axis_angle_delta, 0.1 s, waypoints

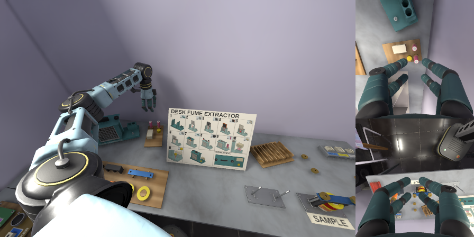R 432 -497 323, 0 0 -100, -41 91 0, 15, tips 19 -16 131, 19 16 131, -19 16 131, -19 -15 131. L 490 521 194, 1 0 -100, 88 48 0, 27, tips 19 21 131, 19 -22 131, -19 -22 131, -19 22 131. Base. Head 36 42. Camera 121 49 624, 60 44 -67, 59 -81 0

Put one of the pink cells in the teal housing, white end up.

right position: 0.0 0.0 0.0; rotation: 0.76 -0.56 -0.32 0.3; gripper: 1.5; thumb: 0.0 0.0 0.0; index: 0.0 0.1 0.0; middle: 0.0 0.0 0.0; ring: 0.0 -0.1 0.0
left position: -0.7 -0.3 -0.4; rotation: 0.00 0.01 1.00 6.5; gripper: 2.7; thumb: 0.0 0.0 0.0; index: 0.0 0.0 0.0; middle: 0.0 0.0 0.0; ring: 0.0 0.1 0.0
base: 0.0 0.0 0.0
head: -0.5 0.0
